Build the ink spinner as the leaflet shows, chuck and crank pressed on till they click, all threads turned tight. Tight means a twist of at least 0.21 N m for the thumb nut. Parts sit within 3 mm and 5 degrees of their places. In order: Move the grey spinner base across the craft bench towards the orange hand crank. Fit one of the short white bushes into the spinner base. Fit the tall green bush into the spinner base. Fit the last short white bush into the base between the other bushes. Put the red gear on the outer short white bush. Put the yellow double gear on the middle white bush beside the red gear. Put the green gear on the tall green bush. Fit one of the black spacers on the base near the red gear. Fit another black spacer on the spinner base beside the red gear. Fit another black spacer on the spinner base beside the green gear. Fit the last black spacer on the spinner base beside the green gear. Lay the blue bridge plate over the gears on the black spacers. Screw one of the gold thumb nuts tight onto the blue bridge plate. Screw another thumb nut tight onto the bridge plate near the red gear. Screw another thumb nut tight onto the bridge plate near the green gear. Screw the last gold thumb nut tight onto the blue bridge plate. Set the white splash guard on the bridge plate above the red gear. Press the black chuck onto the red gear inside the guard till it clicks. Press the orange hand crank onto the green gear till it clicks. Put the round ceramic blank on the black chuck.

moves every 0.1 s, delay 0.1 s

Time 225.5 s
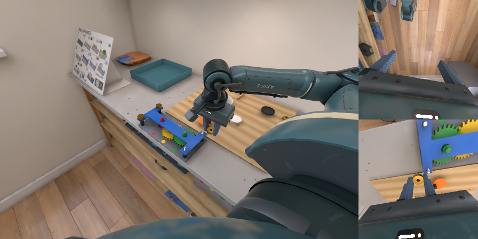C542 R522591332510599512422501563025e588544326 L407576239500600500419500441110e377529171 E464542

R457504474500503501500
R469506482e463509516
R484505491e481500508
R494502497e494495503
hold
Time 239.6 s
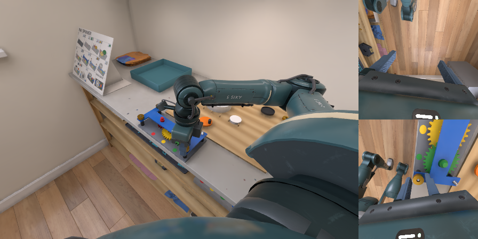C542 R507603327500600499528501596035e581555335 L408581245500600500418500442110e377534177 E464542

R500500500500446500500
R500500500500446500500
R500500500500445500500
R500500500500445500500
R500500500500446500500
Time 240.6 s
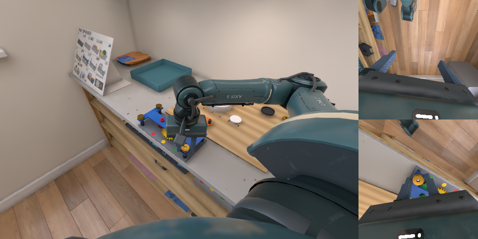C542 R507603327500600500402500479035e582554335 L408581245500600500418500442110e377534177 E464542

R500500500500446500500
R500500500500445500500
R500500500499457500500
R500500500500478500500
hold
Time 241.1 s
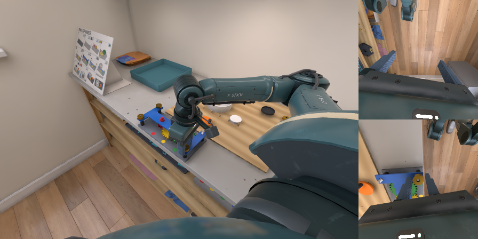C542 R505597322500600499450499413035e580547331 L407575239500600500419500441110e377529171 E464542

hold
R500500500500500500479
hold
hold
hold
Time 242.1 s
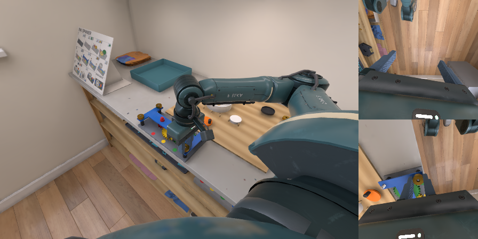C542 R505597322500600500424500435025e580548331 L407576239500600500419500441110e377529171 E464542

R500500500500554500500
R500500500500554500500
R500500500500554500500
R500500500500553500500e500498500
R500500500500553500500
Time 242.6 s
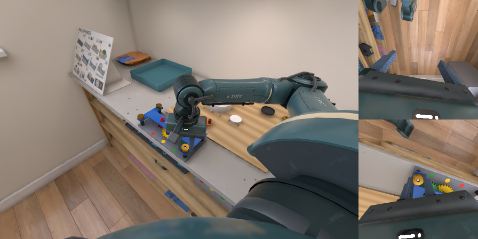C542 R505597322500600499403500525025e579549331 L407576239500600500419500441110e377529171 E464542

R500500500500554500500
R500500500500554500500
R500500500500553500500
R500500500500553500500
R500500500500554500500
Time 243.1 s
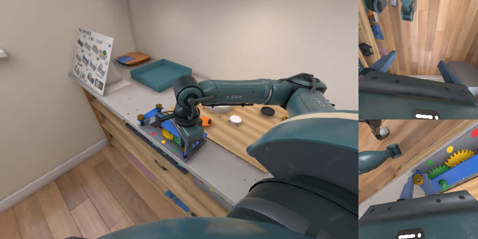C542 R508603327500600499466501594025e582555335 L408581245500600500418500442110e377534177 E464542

R500500500500554500500
R500500500500554500500e501500500
R500500500500554500500
R500500500500553500500
R500500500500553500500
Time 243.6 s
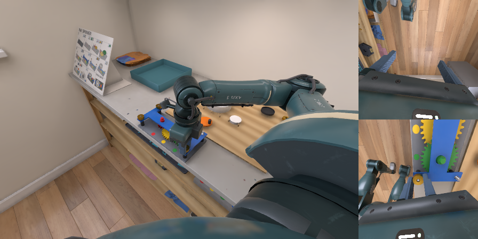C542 R507603327500600499566500575025e581556335 L408581245500600500418500442110e378534177 E464542

R500500500500554500500
R500500500500554500500e500499500
R500500500500553500500
R500500500500553500500
R500500500500554500500
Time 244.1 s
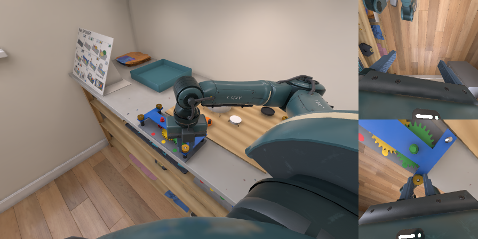C542 R507603327500600499600500499025e582556335 L408581245500600500418500442110e377534177 E464542

R500500500500554500500
R500500500500554500500
R500500500500553500500
R500500500500542500500e500497501
R500500500500521500500
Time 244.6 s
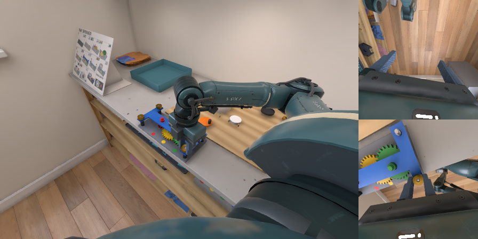C542 R507603327500600499549499413025e581557334 L408581245500600500418500442110e378534177 E464542

R500500500500506500500
hold
hold
R500500500500500500510
hold
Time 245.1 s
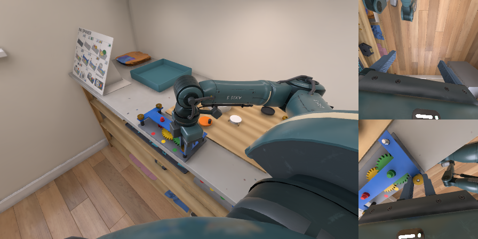C542 R505598322500600499540499408025e579551330 L407576239500600500419500441110e377529171 E464542

hold
hold
R500500500500488500500
R500500500500467500500
R500500500500452500500
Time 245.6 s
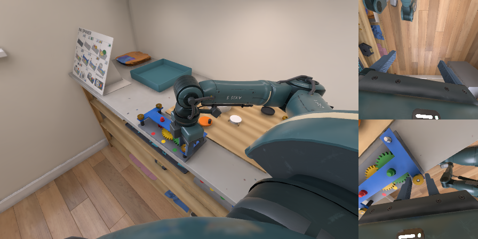C542 R505598322500600499551499414035e579551330 L407576239500600500419500441110e377529171 E464542

R500500500500447500500
R500500500500445500500
R500500500500445500500
R500500500500446500500
R500500500500446500500
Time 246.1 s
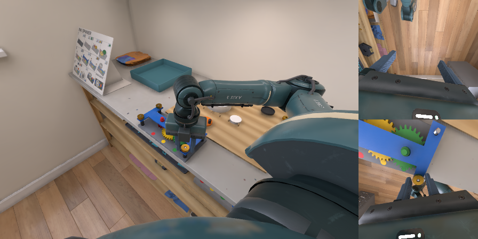C542 R505598322500600499600500493035e579551331 L407576239500600500419500441110e377529171 E464542

R500500500500446500500
R500500500500445500500
R500500500500445500500
R500500500500446500500e501494501
R500500500500446501500
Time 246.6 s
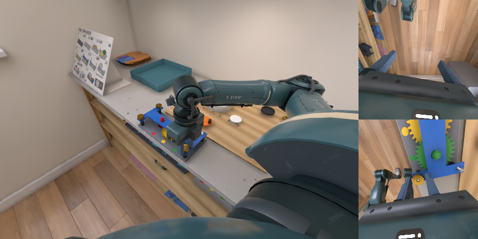C542 R505598322501600499561500579035e579551331 L407576239500600500419500441110e377529171 E464542

R500500500500446501500
R500500500500445500500
R500500500500445500500
R500500500500446500500
R500500500500446500500
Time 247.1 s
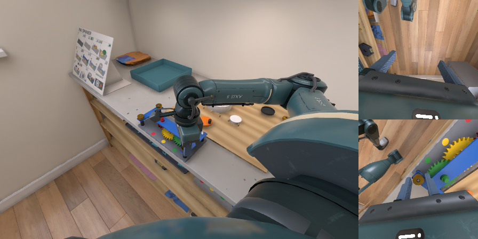C542 R505598322500600499468501595035e579549331 L407576239500600500419500441110e377529171 E464542

R500500500500446500500
R500500500500446500500
R500500500500446500500
R500500501500445500500
R500500501500445500500e500497500
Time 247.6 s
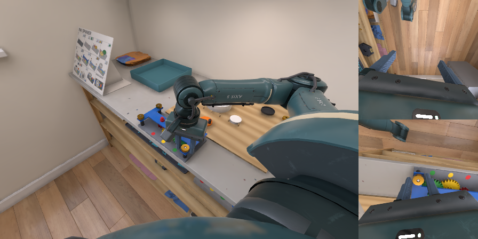C542 R505598322500600499401500517035e580549331 L407576239500600500419500441110e377529171 E464542

R500500500500446500500
R500500500500446500500
R500500500500445500500
R500500500500445500500
R500500500500446500500
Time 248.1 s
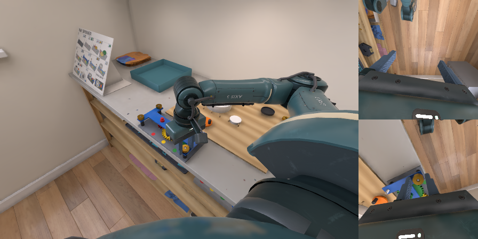C542 R507603327500600499423499436035e582554335 L408581245500600500418500442110e377534177 E464542

R500500500500458500500
R500500500500478500500
hold
hold
R500500500500500500479
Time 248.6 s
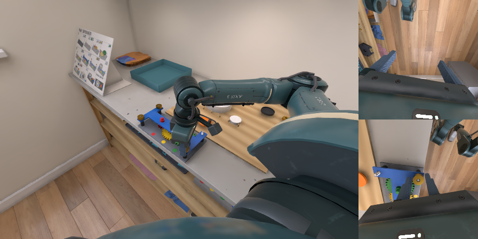C542 R507603327500600499463499407035e582554335 L408581245500600500418500442110e377534177 E464542

hold
hold
hold
hold
hold
R500500500500512500500
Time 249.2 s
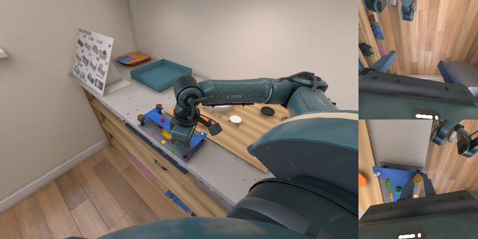C542 R507603327500600499463499407025e582554335 L408581245500600500418500442110e378534177 E464542

R500500500500533500500e500496501
R500500500500548500500
R500500500500553500500
R500500500500554500500
R500500500500555500500
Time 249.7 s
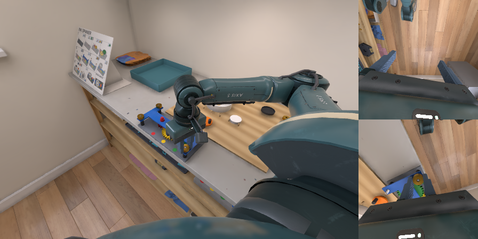C542 R505598322500600499413499451025e580547331 L407575239500600500419500441110e377529171 E464542

R500500500500555500500
R500500500500555500500
R500500500500554500500
R500500500500554500500
R500500500500554500500
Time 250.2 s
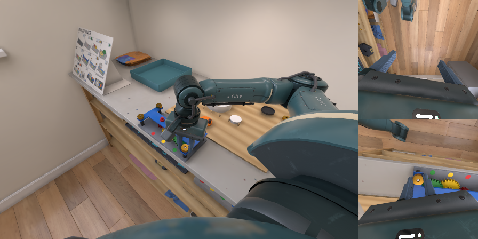C542 R505598322500600500416500554025e580549331 L407575239500600500419500441110e377529171 E464542

R500500500500555500500e500499500
R500500500500555500500
R500500500500555500500
R500500500500554500500
R500500500500554500500
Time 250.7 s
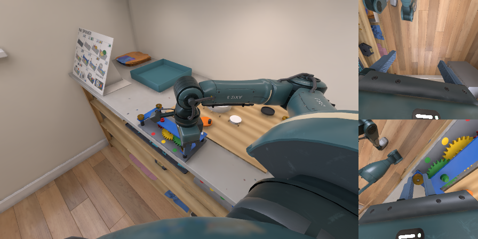C542 R508603327500600500499500600025e582555335 L408581245500600500418500442110e377534177 E464542

R500500500500555500500
R500500500500555500500
R500500500500554500500e500500500
R500500500500554500500
R500500500500555500500
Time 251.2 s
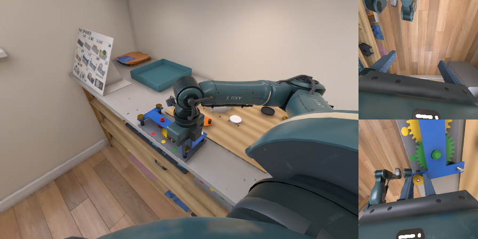C542 R508603327500600499583500556025e581556335 L408581245500600500418500442110e377534177 E464542

R500500500500555500500
R500500500500555500500
R500500500500554500500e501499500
R500500500500554500500
R500500500500555500500
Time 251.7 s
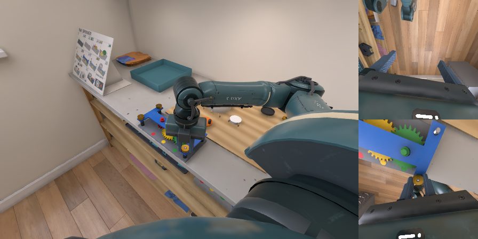C542 R507603327500600499596499472025e581557335 L408581245500600500418500442110e378534177 E464542

R500500500500555500500
R500500500500554500500
R500500500500542500500
R500500500500522500500
hold
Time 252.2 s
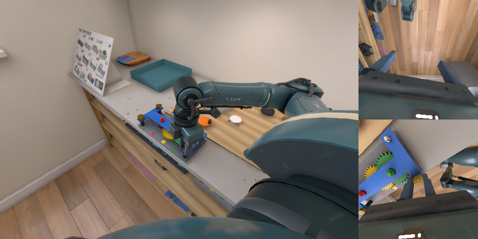C542 R507603327500600499541499409025e581558334 L408581245500600500418500442110e378534177 E464542

hold
hold
R500500500500500500510
hold
hold
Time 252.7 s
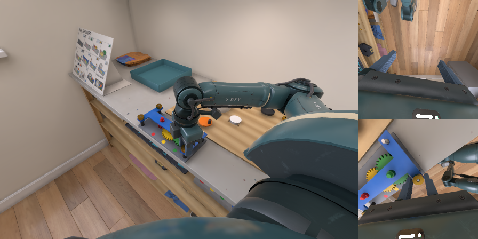C542 R507603327500600499539499408035e581558334 L408581245500600500418500442110e378534177 E464542

hold
R500500500500488500500
R500500500500467500500
R500500500500452500500e501496501
R500500500500446500500
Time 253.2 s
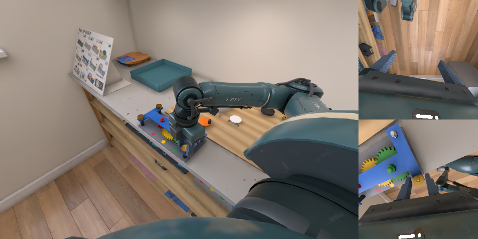C542 R507603327500600499572499430035e581557334 L408581245500600500418500442110e378534177 E464542

R500500500500445500500
R500500500500446500500
R500500500500446500500
R500500500500446500500
R500500500500445500500
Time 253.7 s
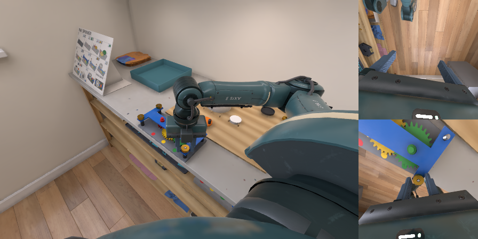C542 R507603327500600499599500511035e581557335 L408581245500600500418500442110e377534177 E464542

R500500500500445501500
R500500500500446501500e502495500
R501500500500446500500
R500499501500446500500
R500500501500446500500
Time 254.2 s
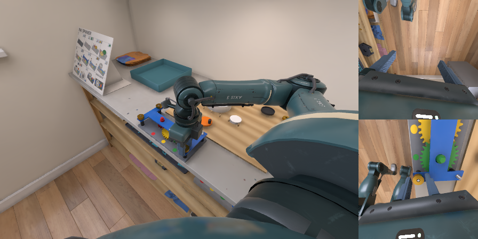C542 R507603327500600499546501589035e582555335 L408581245500600500418500442110e377534177 E464542

R500500500500446500500
R500500500500445500500
R500500500500445500500
R500500500500446500500
R500500500500446500500
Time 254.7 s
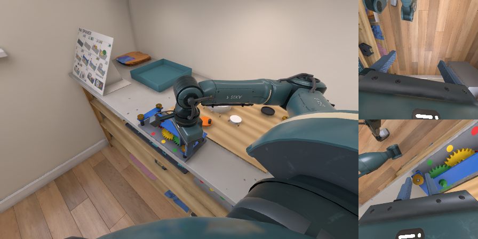C542 R507603327500600499451501587035e582555335 L408581245500600500418500442110e377534177 E464542

R500500500500446500500e501494501
R500500500500446500500
R500500500500445500500
R500500500500445500500
R500500500500446500500
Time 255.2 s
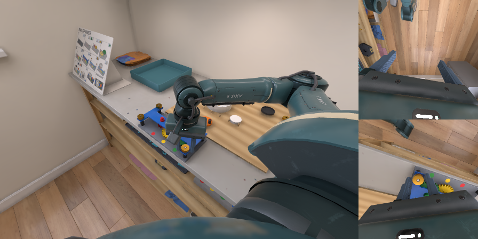C542 R505598322500600499400500507035e580548331 L407576239500600500419500441110e377529171 E464542

R500500500500446500500
R500500500500445500500
R500500500500445500500
R500500500500446500500
R500500500500458500500
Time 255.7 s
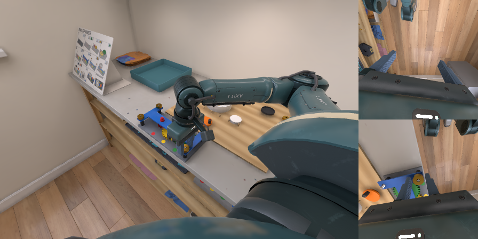C542 R505598322500600499447499415035e580548331 L407576239500600500419500441110e377529171 E464542

R500500500500478500500
hold
hold
R500500500500501500479
hold
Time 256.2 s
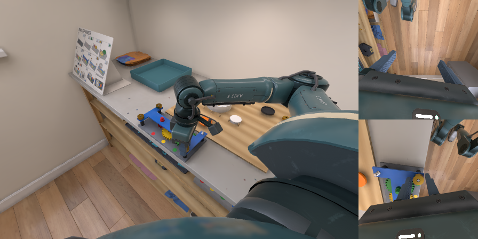C542 R505598322500600499464499407035e580548331 L407576239500600500419500441110e377529171 E464542

hold
hold
hold
hold
hold
hold
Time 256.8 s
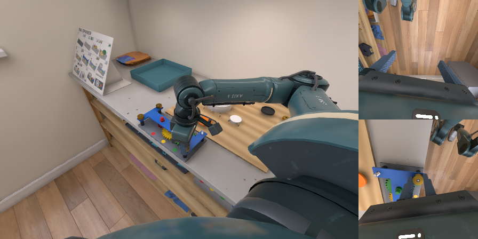C542 R505598322500600499464499407025e580548331 L407576239500600500419500441110e377529171 E464542

R500500500500512500500
R500500500500534500500
R500500500500550500500e499498500
R500500500500556500500
R500500500500557500500
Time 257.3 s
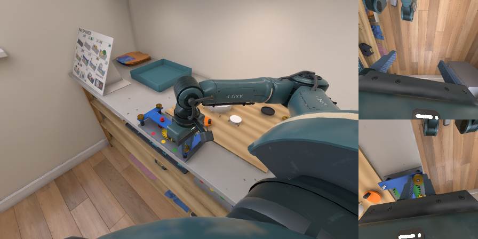C542 R507603327500600499422499437025e582553335 L408581245500600500418500442110e377534177 E464542

R500500500500558500500
R500500500500558500500
R500500500500557500500
R500500500500557500500
R500500500500558500500e500500500
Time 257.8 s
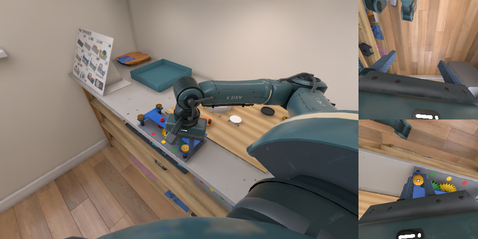C542 R507603327500600500406500535025e582554335 L408581245500600500418500442110e377534177 E464542

R500500500500558500500
R500500500500557500500
R500500500500557500500
R500500500500557500500
R500500500500557500500e501498501
